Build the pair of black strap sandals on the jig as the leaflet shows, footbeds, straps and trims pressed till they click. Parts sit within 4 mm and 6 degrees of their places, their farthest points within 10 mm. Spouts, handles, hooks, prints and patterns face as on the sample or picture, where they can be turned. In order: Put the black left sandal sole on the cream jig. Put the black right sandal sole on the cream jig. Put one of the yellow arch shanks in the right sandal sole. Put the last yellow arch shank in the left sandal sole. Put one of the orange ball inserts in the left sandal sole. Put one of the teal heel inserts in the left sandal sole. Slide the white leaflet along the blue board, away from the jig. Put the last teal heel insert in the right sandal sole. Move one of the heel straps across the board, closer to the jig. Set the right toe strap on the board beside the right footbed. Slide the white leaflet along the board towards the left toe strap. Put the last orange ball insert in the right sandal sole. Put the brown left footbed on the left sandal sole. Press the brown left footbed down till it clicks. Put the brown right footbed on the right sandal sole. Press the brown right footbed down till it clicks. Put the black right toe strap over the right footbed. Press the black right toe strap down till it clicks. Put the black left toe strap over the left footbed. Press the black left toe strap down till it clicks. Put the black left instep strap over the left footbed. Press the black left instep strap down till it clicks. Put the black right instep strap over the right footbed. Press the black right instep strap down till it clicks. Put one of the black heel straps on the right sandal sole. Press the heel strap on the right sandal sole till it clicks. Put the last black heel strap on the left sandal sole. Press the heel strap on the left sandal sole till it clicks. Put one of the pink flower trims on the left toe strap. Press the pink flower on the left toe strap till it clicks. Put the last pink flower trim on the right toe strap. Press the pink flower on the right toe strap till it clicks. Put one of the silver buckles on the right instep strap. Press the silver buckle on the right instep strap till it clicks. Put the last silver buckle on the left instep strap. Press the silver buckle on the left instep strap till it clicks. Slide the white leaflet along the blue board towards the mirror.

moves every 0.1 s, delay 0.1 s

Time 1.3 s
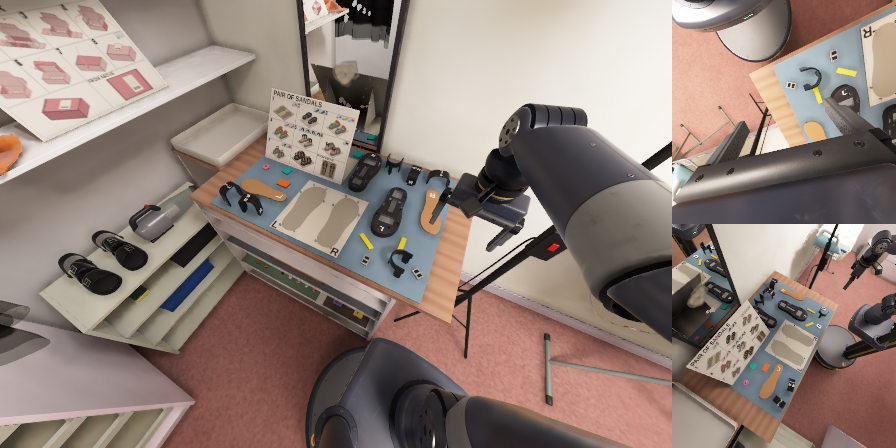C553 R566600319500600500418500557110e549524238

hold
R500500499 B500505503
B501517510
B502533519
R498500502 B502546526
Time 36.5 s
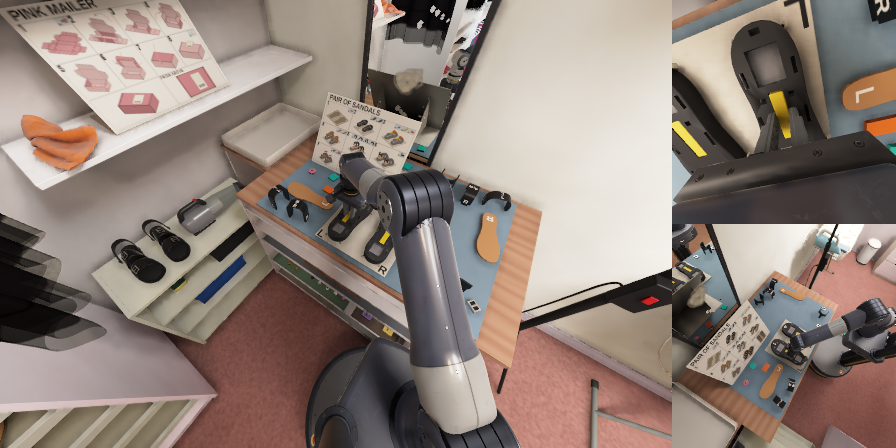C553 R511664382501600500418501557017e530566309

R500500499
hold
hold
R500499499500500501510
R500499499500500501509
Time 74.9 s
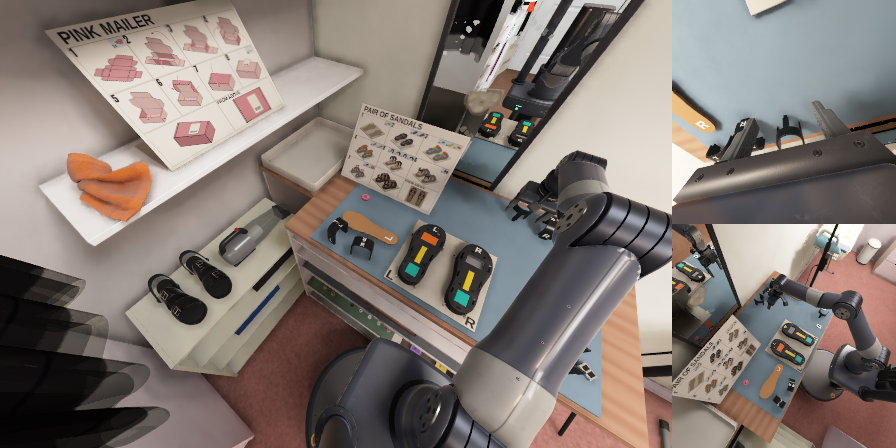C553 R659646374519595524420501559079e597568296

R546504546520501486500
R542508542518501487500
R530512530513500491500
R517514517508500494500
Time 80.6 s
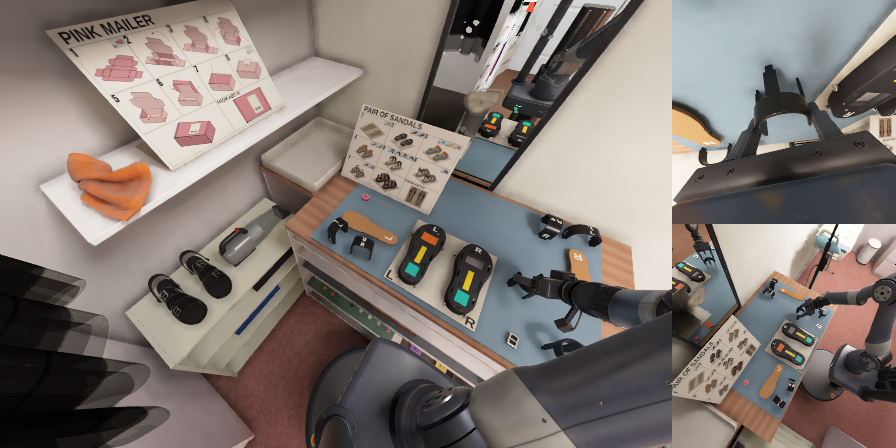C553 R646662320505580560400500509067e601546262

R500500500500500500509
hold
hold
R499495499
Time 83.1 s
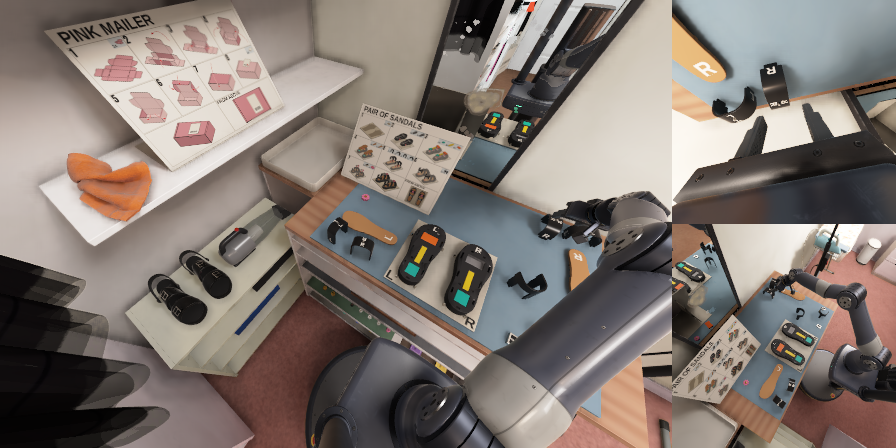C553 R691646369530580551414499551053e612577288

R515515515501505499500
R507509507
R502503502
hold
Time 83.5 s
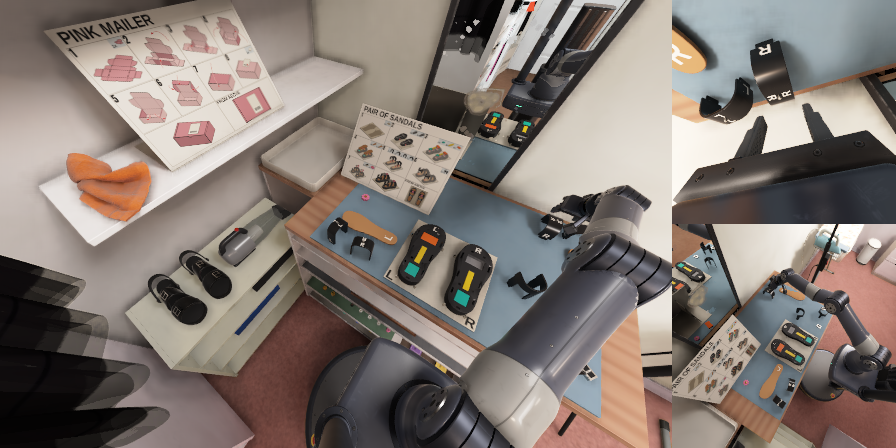C553 R696651375534580550417500556053e614587291

hold
R500513499500501500500
R500525499
R499527499
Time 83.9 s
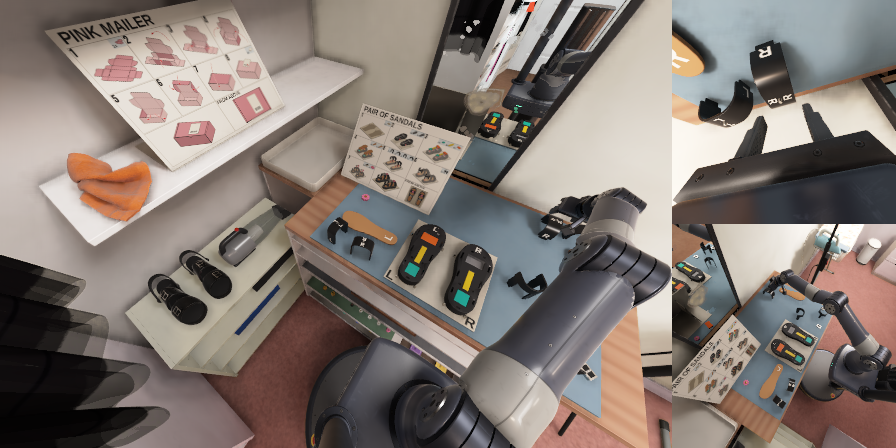C553 R696657375534580550418500557053e615589292

R499516499
R499509499
hold
hold
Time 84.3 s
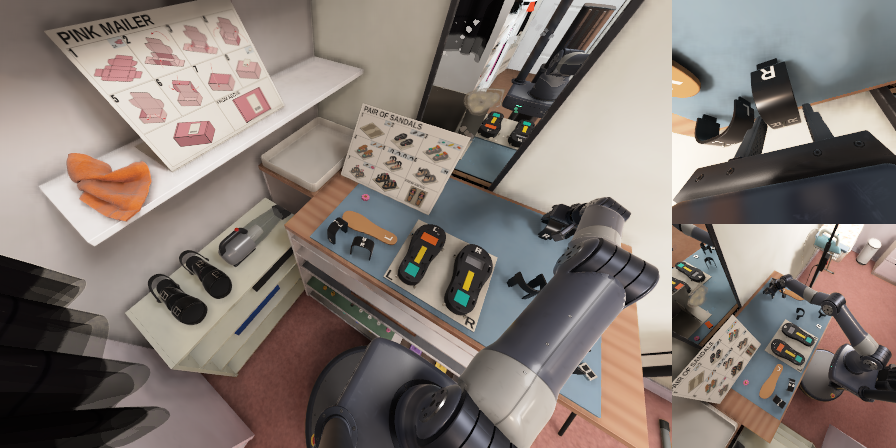C553 R696662375534580550418500557053e615592292

hold
hold
hold
R499498499
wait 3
R499499499500500500460
R499499499500500500460
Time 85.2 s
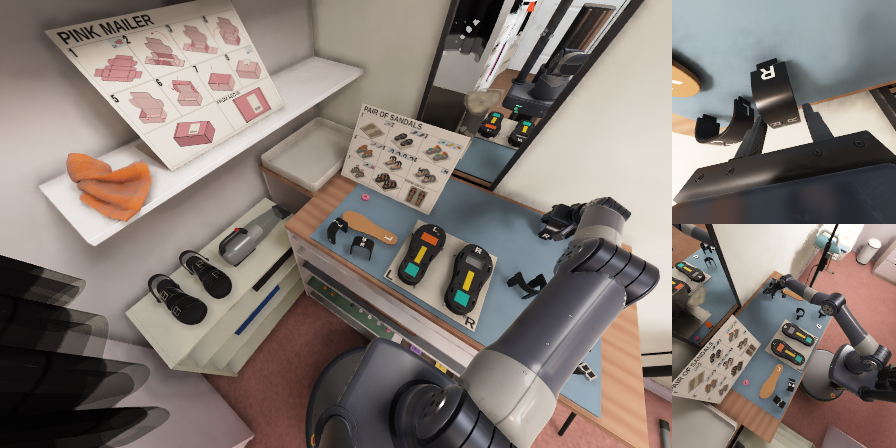C553 R696661375534580550418500557053e615591292

R500499499500500500460
R500499499501500500460
R500499499501500500490
R499499499500500500490
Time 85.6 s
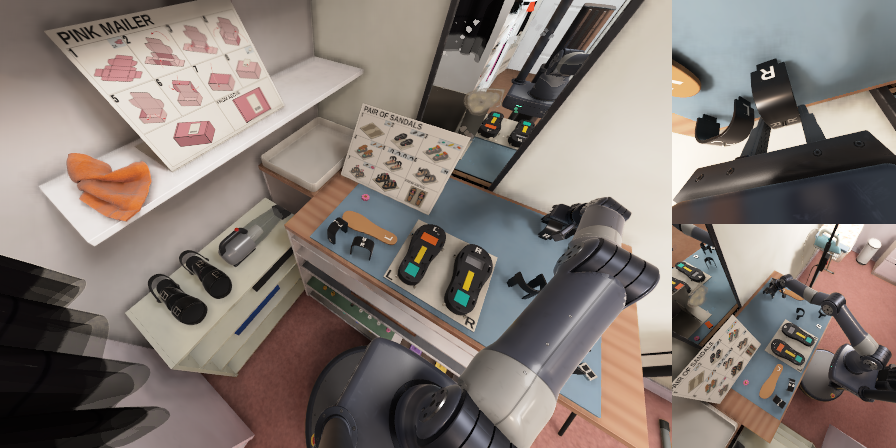C553 R696661375534579550418499557041e615591292

R498494496499498500490
R496485490498495500500
R491478477497490501500
R485480462494483502500
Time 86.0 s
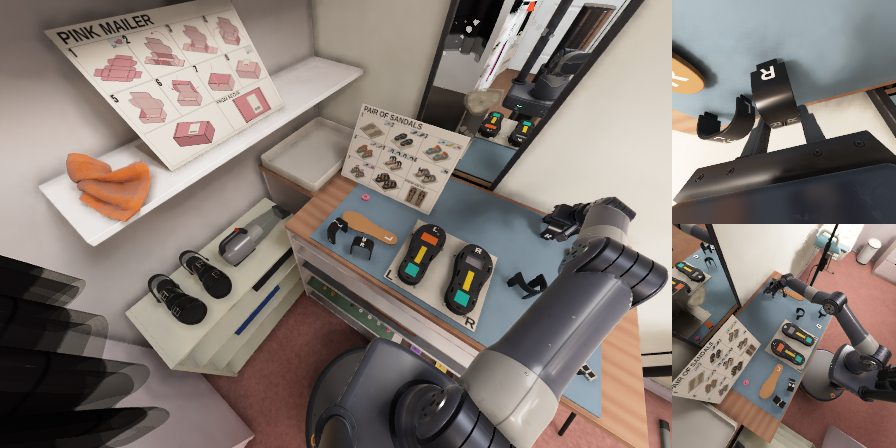C553 R695658372531581550415500552041e615584289

R481483451493478502500
R479487445494475502500
R477491442495472502500
R476494441496471503500
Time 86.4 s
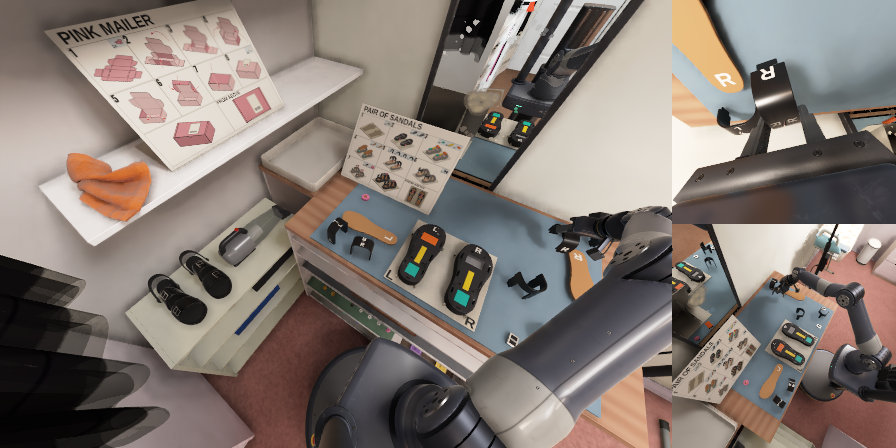C553 R687651351513585551402502522041e614568276

R476496440498471503500
R476498439500470503500
R475501437502469503500
R475503438504470503500
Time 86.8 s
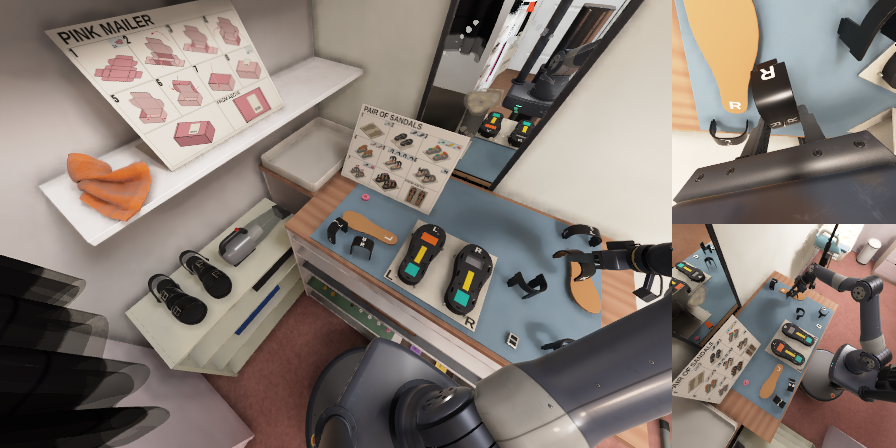C553 R678650326488586549402499478041e616561264

R476507441505472503500
R478512445506474503500
R483516456506479502500
R489517472504487502500
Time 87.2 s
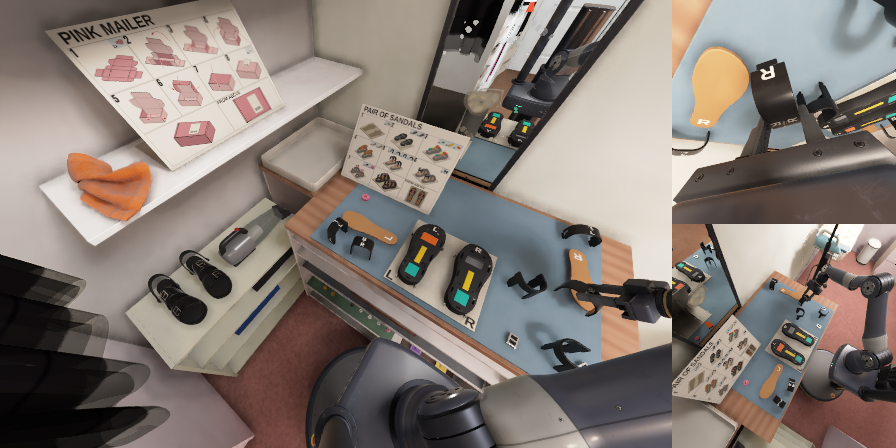C553 R668654302466581547418500442041e620562254

R494514486501494501500
hold
hold
R499499500500500500500
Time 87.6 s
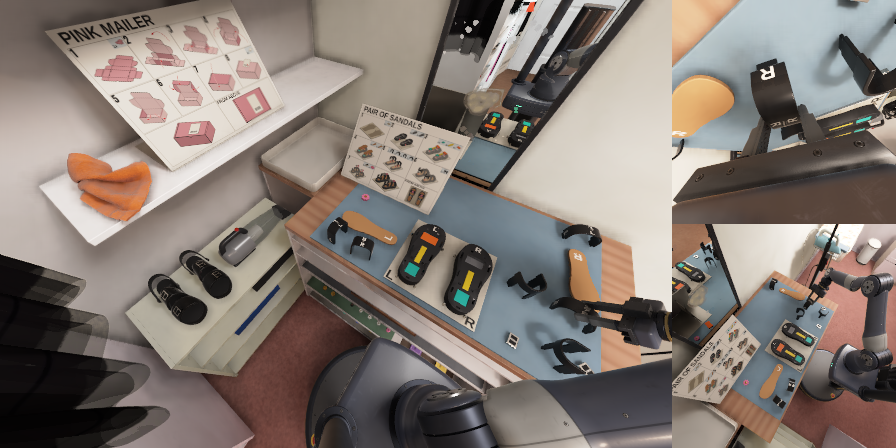C553 R666659296461580546424500435041e622564252

hold
R499501500
R500504500
R500506500
R500505499501500500500
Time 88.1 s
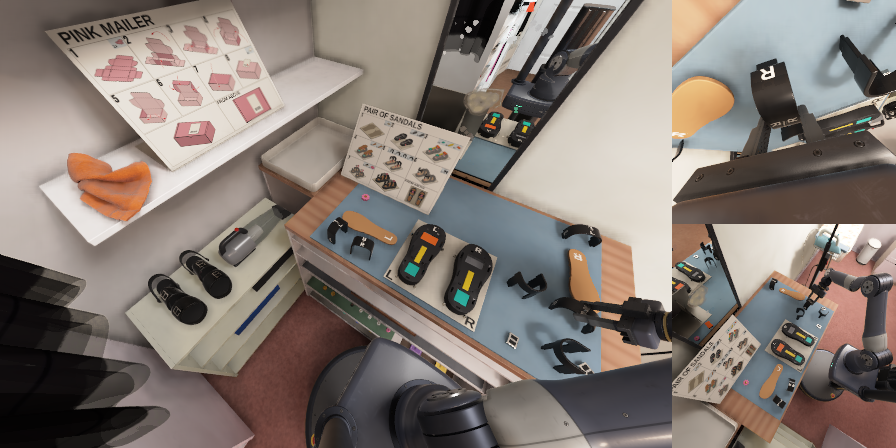C553 R667660296461580546424500435041e622565253

R499503499
R499502499
hold
hold
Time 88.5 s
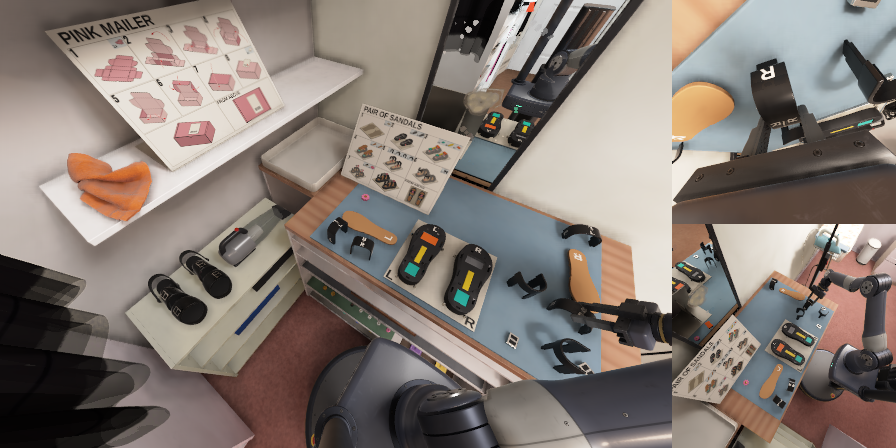C553 R667661296461579547424500435041e623566252

hold
hold
R499500500500500500510
R499500500500500500509
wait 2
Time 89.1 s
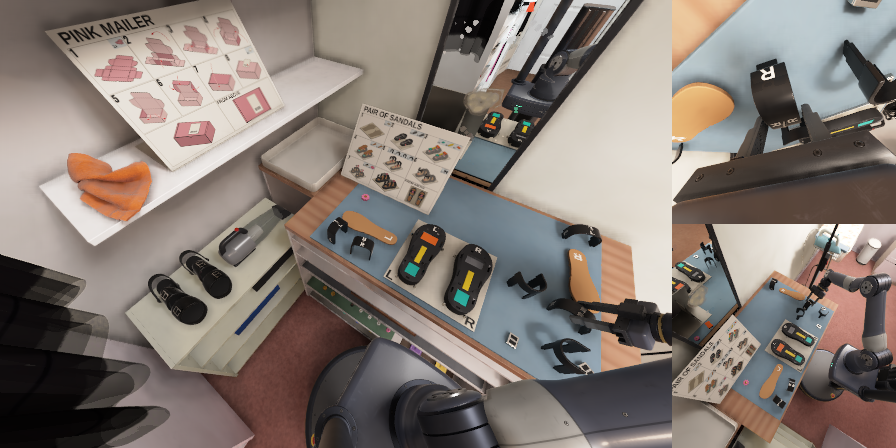C553 R666662296461579547424500435050e623566253

R500492499
R499481500
R499472500
R499470500
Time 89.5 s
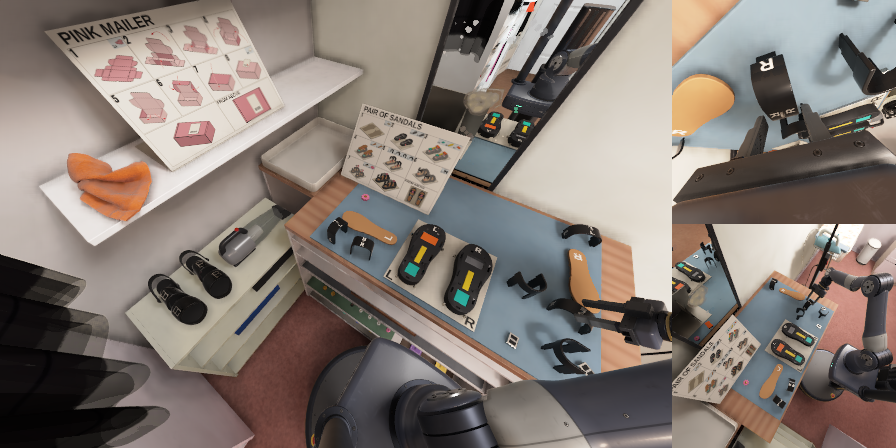C553 R666655296461579547424500435050e621562252

R499477499
R499488499
hold
hold
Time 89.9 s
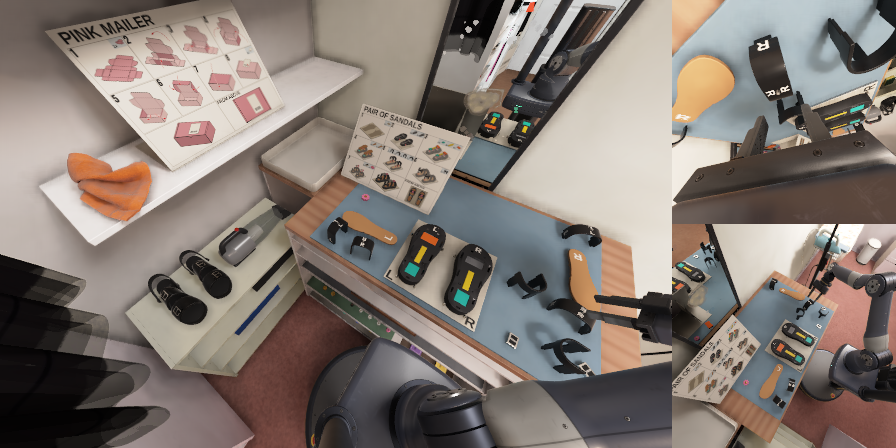C553 R666649296461579547424500435050e619560252

hold
hold
hold
R499500501
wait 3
B500503500
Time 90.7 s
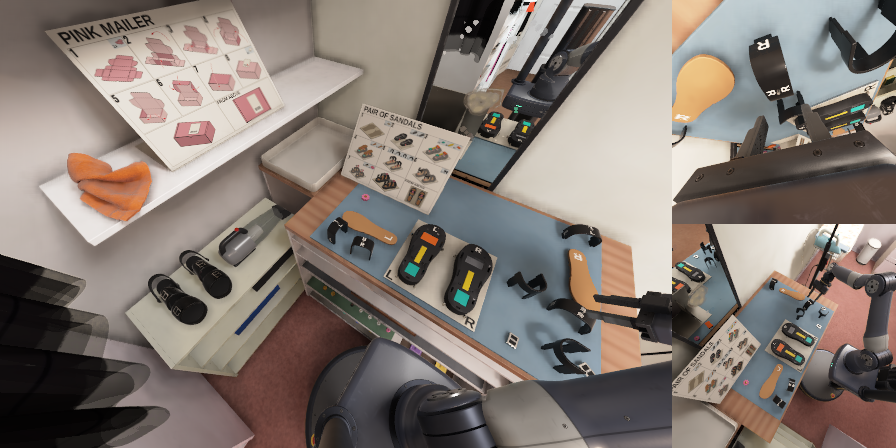C553 R666649296461579547424500435050e619560252

B500512500
B500525500
B500538500
B500548500
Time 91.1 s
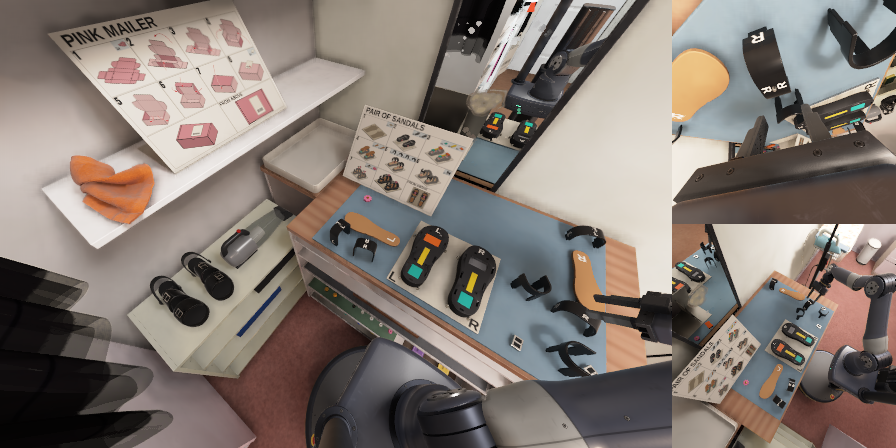C553 R666649297461579547424500435050e616560254

B500556500
B500561500
B500564500
B500563500
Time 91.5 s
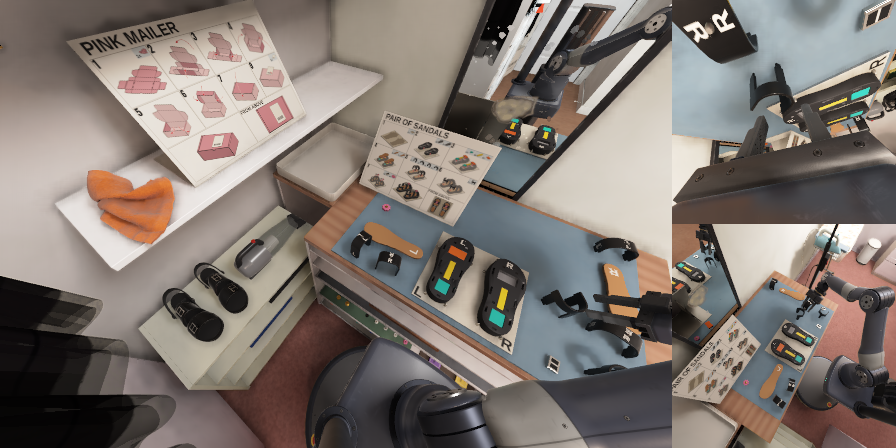C553 R666649296461579547424500435050e616560254

B500559499
B501552499
B501542500
B500530501
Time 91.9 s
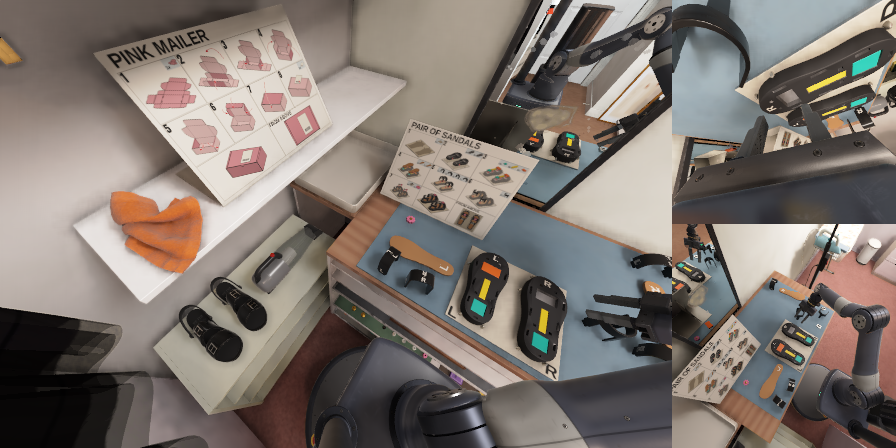C553 R667649296461579546424500435050e618560253

R501500498 B499518500
hold
hold
hold
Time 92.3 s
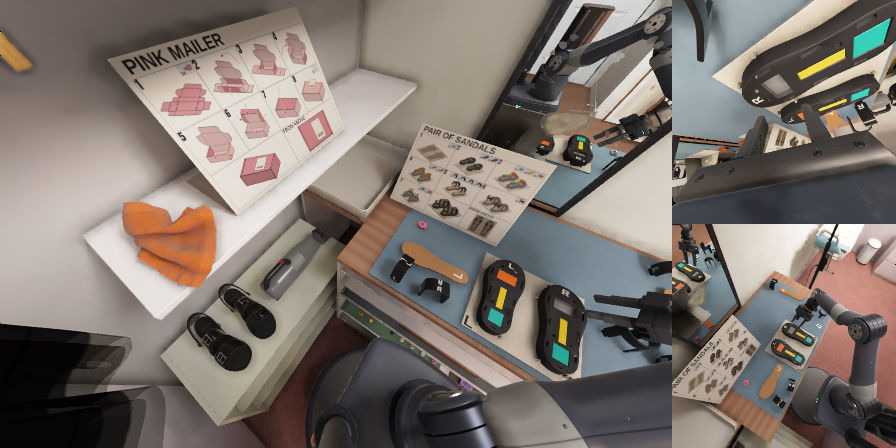C553 R667649296461579546424500435050e619560251

hold
hold
R489495506500500499522
R478490515
